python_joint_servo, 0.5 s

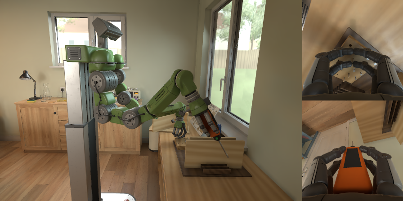R joints 24 4 73 62 51 -132 -45, 591 -415 1092, 52 -19 -83, 34 94 0, 30, tips 19 -23 145, 18 24 145, -18 26 146, -18 -25 145. L joints 2 16 21 67 48 -128 -100, 568 207 782, 2 -3 -100, 81 59 0, 0, tips 18 8 130, 18 -6 130, -18 -9 131, -18 8 131. Torso joints 686. Base. Camera 326 -1109 1362, 1 98 -20, 100 0 1
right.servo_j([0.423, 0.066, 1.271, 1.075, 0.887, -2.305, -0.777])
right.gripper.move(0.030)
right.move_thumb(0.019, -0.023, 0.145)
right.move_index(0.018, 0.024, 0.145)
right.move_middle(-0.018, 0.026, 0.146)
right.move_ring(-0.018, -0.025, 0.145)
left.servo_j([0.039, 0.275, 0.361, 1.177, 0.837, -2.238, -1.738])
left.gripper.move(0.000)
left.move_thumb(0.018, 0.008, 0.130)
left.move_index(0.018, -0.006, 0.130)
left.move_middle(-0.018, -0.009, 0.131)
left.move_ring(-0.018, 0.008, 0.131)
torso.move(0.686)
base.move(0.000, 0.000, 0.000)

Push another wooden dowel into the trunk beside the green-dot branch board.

right.servo_j([0.423, 0.066, 1.274, 1.073, 0.889, -2.308, -0.775])
right.gripper.move(0.015)
right.move_thumb(0.018, 0.013, 0.126)
right.move_index(0.019, -0.026, 0.112)
right.move_middle(-0.017, -0.024, 0.116)
right.move_ring(-0.017, 0.025, 0.114)
left.servo_j([0.039, 0.268, 0.393, 1.182, 0.870, -2.289, -1.703])
left.move_thumb(0.019, 0.007, 0.130)
left.move_index(0.018, -0.004, 0.129)
left.move_middle(-0.018, -0.006, 0.129)
left.move_ring(-0.018, 0.005, 0.129)
